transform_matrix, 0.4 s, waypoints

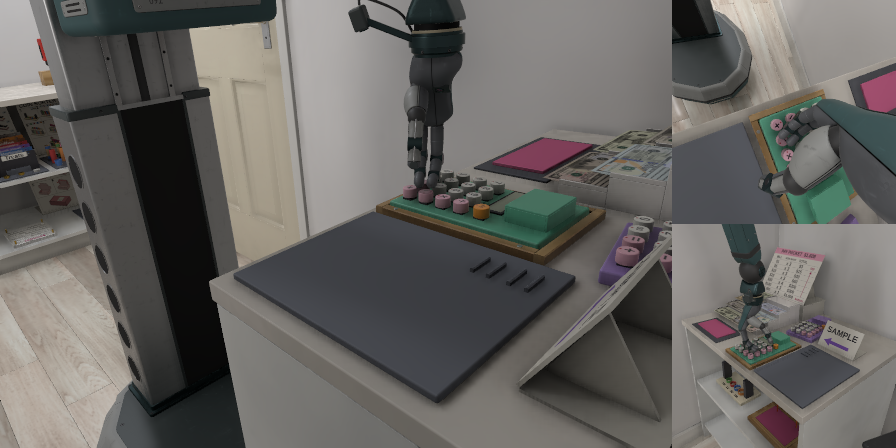R 501 118 850, 29 -53 -80, -37 71 -60, 56, tips 15 12 125, 21 82 125, 4 82 125. Camera 880 -347 1041, -70 59 -40, 67 74 -7
matrix: -0.882 -0.372 0.287 0.501 -0.470 0.706 -0.530 0.118 -0.006 -0.603 -0.798 0.850; gripper: 0.056; thumb: 0.015 0.012 0.125; index: 0.021 0.082 0.125; middle: 0.004 0.082 0.125

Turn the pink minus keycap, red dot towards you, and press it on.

matrix: -0.895 -0.353 0.271 0.500 -0.445 0.716 -0.538 0.117 -0.004 -0.602 -0.798 0.843; index: 0.021 0.083 0.125
